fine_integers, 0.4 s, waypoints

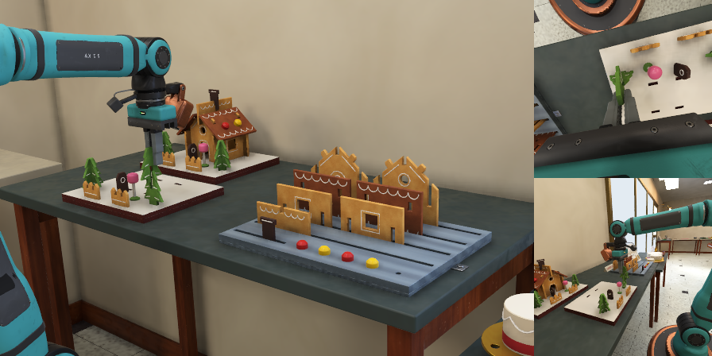R 422 161 115, -1 0 -100, -25 97 0, 7. Camera -232 -1210 474, 55 79 -27, 81 -58 -4
42237,16084,11494,3978,-31097,-22,663

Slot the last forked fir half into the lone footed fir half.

42222,16066,10788,3980,-31111,-29,766
